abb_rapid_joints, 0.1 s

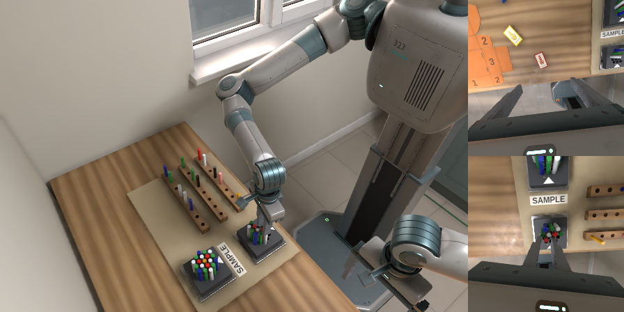R joints 59 22 -81 99 62 -91 86, 546 -54 124, -1 -1 -100, -20 -98 1, 26. L joints 76 55 -83 117 -99 90 -119, 529 295 272, 0 0 -100, 0 -100 0, 128. Torso joints 945. Base. Camera 944 355 1049, -39 -56 -73, -82 58 -1
T_ROB_R: MoveAbsJ [59.5,22.0,-81.4,98.6,61.9,-91.1,86.1], vmax, fine, tool0;
T_ROB_R: g_MoveTo 25.7;
T_ROB_L: MoveAbsJ [76.2,55.3,-82.8,117.0,-99.0,89.7,-118.8], vmax, fine, tool0;
T_ROB_L: g_MoveTo 128.0;
Set_torso [944.7];
Set_base [0.0,0.0,0.0];

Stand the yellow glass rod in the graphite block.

T_ROB_R: MoveAbsJ [59.6,22.3,-81.3,99.1,62.1,-91.4,86.2], vmax, fine, tool0;
Set_base [-0.1,0.0,0.0];
